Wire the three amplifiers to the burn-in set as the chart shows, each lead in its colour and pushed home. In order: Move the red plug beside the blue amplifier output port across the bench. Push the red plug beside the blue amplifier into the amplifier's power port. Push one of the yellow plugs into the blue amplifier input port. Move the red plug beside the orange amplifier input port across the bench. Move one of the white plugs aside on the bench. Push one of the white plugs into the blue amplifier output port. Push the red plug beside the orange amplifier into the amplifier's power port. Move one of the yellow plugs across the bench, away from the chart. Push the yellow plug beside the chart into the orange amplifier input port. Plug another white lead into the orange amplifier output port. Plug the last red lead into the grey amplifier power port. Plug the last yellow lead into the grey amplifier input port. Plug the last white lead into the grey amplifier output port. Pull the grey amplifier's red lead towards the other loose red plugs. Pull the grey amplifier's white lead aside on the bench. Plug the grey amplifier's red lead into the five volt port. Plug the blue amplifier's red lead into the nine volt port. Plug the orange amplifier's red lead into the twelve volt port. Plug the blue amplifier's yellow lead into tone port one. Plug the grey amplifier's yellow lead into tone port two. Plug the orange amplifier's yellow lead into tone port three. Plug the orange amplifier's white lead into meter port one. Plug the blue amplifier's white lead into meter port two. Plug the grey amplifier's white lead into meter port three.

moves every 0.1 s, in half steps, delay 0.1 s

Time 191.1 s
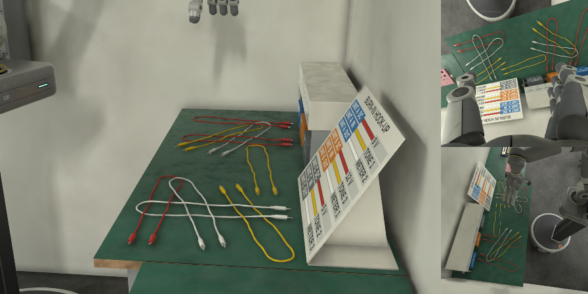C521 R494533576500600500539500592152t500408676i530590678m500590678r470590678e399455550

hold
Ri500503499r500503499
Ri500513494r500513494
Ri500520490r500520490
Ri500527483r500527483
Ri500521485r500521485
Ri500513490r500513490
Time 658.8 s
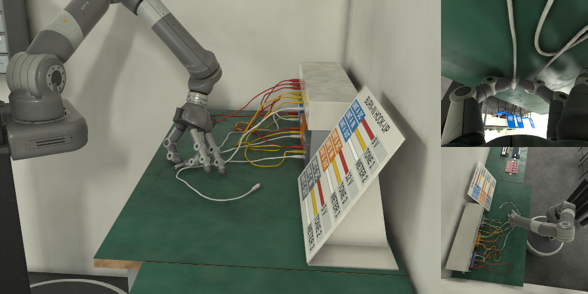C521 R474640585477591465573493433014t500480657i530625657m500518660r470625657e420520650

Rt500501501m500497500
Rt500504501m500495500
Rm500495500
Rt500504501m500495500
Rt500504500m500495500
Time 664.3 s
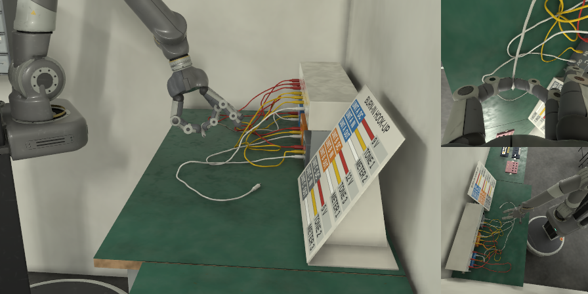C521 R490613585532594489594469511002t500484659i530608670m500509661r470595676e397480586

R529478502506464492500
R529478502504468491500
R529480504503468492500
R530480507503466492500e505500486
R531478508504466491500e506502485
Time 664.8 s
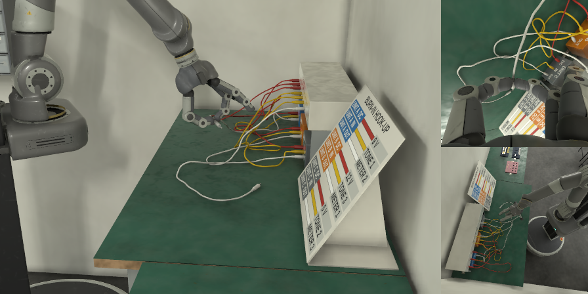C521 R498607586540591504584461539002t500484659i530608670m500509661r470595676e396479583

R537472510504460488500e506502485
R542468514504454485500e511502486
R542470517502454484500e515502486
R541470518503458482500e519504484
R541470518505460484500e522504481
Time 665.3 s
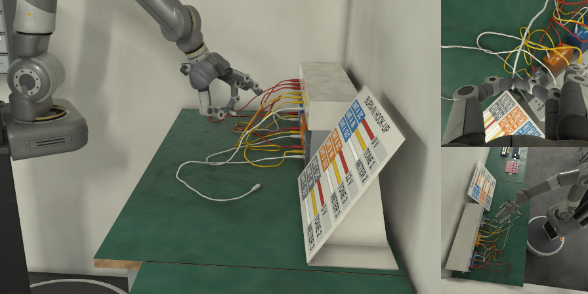C521 R508601590546586522560452564002t500484659i530608670m500509661r470595676e398480579

R544468518506456482500
R550466520507454480500
R557464521512454481500
R567462518518456483500
R581464506524468488500
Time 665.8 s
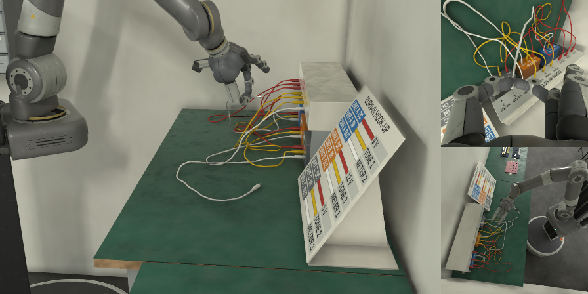C521 R522591596545576547520440577002t500484659i530608670m500509661r470595676e408482573

R593466493529486492500
R586494489529498494500
R567538491528500496500
R545566494522500497500
R529574494515502496500
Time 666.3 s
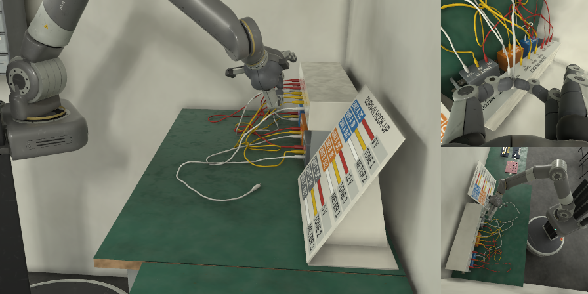C521 R544590595543558569508422562002t500484659i530608670m500509661r470595676e430494560

R514564498510502497500
R506552502
R503538500t500516489m500476482r500499501
R500522500t500513492i500498501m500481487r500496502
R499510502t500509494i500497502m500486491r500495502
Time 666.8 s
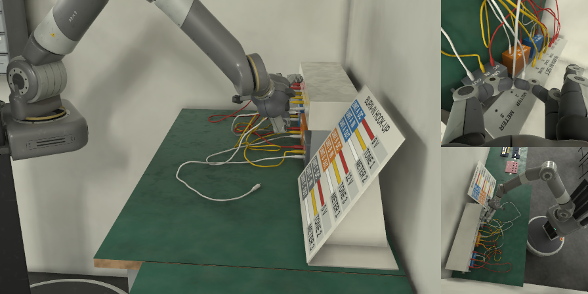C521 R547604595545554572508418557002t500484659i530608671m500509661r470595676e441504553

Ri500499500r500498501
Rr500501500
Rt500509495i500501499r500502499
hold
hold
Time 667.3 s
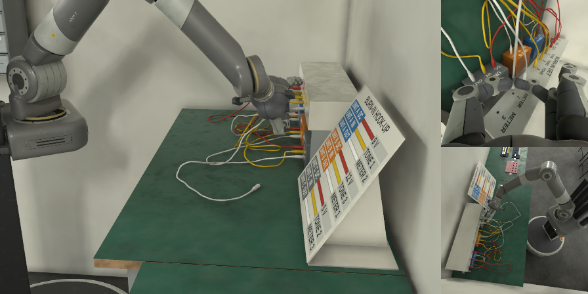C521 R547605595545554572508418557002t500484659i530601674m500509661r470593677e441504553

hold
R504498498
R507498498
R510498497
R510498497
R507498498
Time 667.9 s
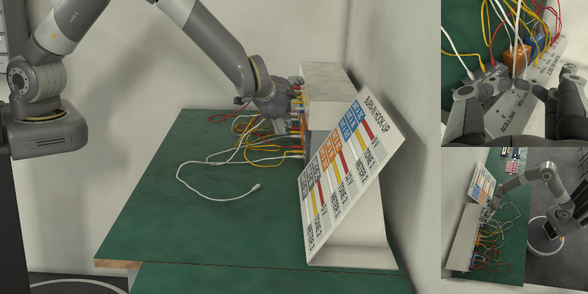C521 R549605594545554572508418557002t500484659i530602674m500509661r470593677e442505553

R507498498i500506496r500501500
R507500500
R506502502
R506502502
R506500502
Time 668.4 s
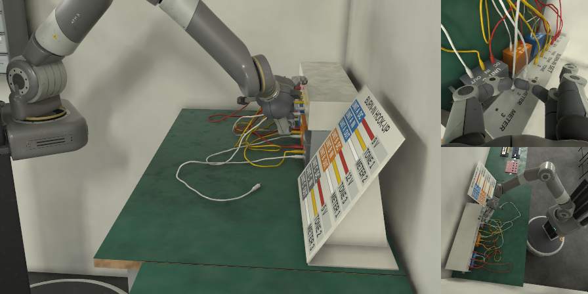C521 R551605594545554572508418557002t500484659i530603673m500509661r470594677e443506553

R504500501
R506500499
R507500498
R508500499
R511500498t500510493m500484489
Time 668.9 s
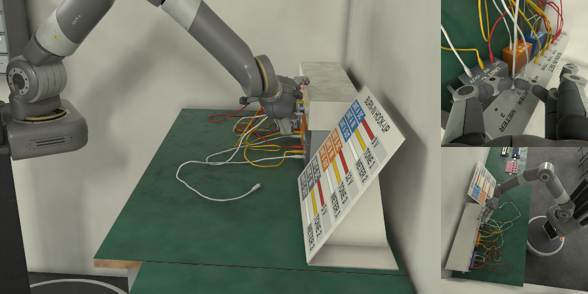C521 R552605594544554572508418557002t500484659i530603673m500509661r470594677e444507553

R511500498t500512492m500482488
Rt500514491m500479486
Rt500515490m500477484
Rt500517489m500475482
Rt500518488m500474480
hold
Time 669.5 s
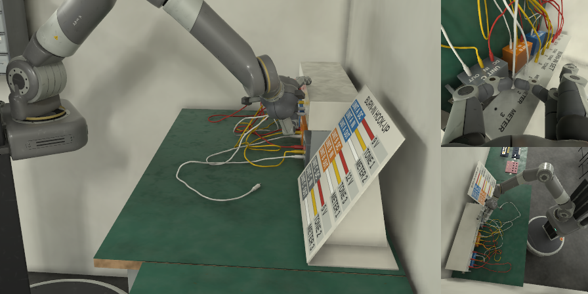C521 R553605594544554572508418557002t500484659i530603673m500509661r470594677e445507553

hold
Rt500509494i500503498m500485491
R501500498t500499500i500501500m500499500
R500500500498502499500t500498500m500501500
R498504503500502497500t500497500m500503500
R497508508499504494500t500496500i500500501m500505500
R497510508499506494500t500494500i500506496m500509500r500509496
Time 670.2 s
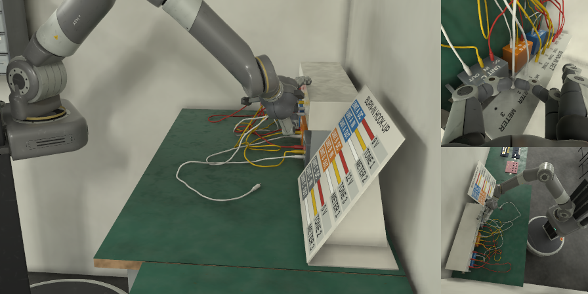C521 R553605594546553571507418557004t500483659i530603673m500510661r470594677e444507553

R495506506t500497499i500514491m500508499r500517491
R496504505500502497500t500499499i500517488m500505499r500521487
Rm500501499r500519487
R497502500t500501500i500509493r500514490
Ri500505495m500499500r500508493
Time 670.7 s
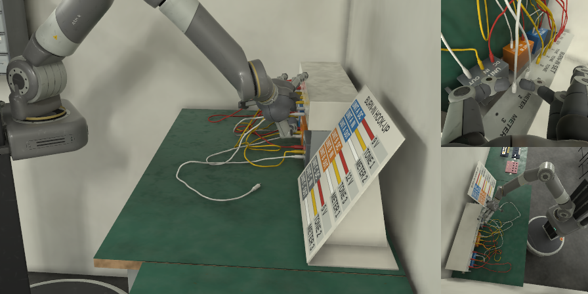C521 R553607596550552569506418557017t500479658i530619662m500519660r470616664e443506552

hold
Ri500505496r500504496
Ri500503497r500503497
Rr500503497
R501498498i500505496r500503497
